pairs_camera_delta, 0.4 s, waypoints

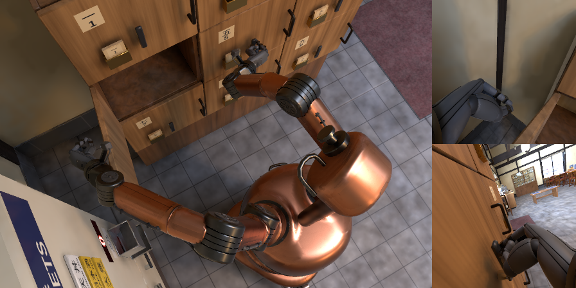R 143 -366 1479, -14 -78 61, 99 -14 4, 0, tips 18 37 67, 15 43 106, 5 37 62, -8 33 56. L -364 -7 1156, 0 -57 82, 100 -1 -1, 0, tips 12 -35 103, 16 -44 105, 5 -37 58, -8 -35 51. Camera 1471, -1 -30 -95

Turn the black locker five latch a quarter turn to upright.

R: position x=+1 y=+2 z=-1 rotation rx=+0.0 ry=+0.0 rz=-0.1 thumb thumb_x=+1 thumb_y=+0 thumb_z=+0 index index_x=+0 index_y=-7 index_z=-2 middle middle_x=+0 middle_y=+0 middle_z=+0 ring ring_x=+0 ring_y=+0 ring_z=+0 | L: position x=+0 y=+1 z=+0 thumb thumb_x=+0 thumb_y=-4 thumb_z=+0 index index_x=+0 index_y=+2 index_z=-1 middle middle_x=+0 middle_y=+0 middle_z=+0 ring ring_x=+0 ring_y=+0 ring_z=+0
